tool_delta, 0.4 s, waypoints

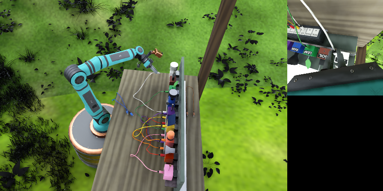R 122 1189 1241, 70 61 -38, 14 40 90, 13. Base. Camera 2198, 1 77 64, 100 -2 0

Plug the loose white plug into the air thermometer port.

R456523553498492498487 B500500500
